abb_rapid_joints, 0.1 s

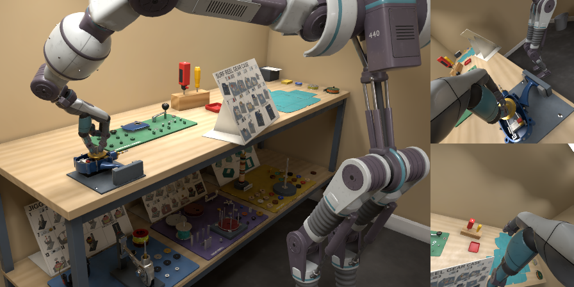R joints 119 21 -62 112 70 -114 81, 598 68 567, 0 0 -100, 100 0 0, 119, tips 21 -14 152, 30 130 154, 6 130 155. L joints 41 103 -69 76 -24 69 50, 313 794 86, 0 0 -100, -25 97 0, 0, tips 23 -45 153, 25 -70 155, 9 -56 79. Torso joints 500. Base. Camera -923 989 584, 83 -42 -37, -44 -90 3
T_ROB_R: MoveAbsJ [119.0,20.7,-62.4,112.1,69.8,-114.1,80.7], vmax, fine, tool0;
T_ROB_R: g_MoveTo 119.0;
T_ROB_R: Set_thumb [21.3,-13.6,151.9];
T_ROB_R: Set_index [29.9,129.6,153.6];
T_ROB_R: Set_middle [5.8,130.3,154.5];
T_ROB_L: MoveAbsJ [41.4,102.8,-68.8,76.0,-23.8,69.1,50.0], vmax, fine, tool0;
T_ROB_L: g_MoveTo 0.0;
T_ROB_L: Set_thumb [22.9,-44.7,152.9];
T_ROB_L: Set_index [24.9,-69.9,155.0];
T_ROB_L: Set_middle [8.6,-55.5,78.9];
Set_torso [499.8];
Set_base [0.0,0.0,0.0];

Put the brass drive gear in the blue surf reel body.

T_ROB_R: Set_thumb [21.2,-13.5,151.9];
T_ROB_L: MoveAbsJ [41.3,102.6,-68.9,76.0,-23.8,68.7,49.8], vmax, fine, tool0;
T_ROB_L: Set_thumb [24.7,-52.8,150.7];
T_ROB_L: Set_index [25.6,-62.2,152.3];
T_ROB_L: Set_middle [8.6,-55.5,78.8];
Set_base [-0.1,-0.1,0.0];
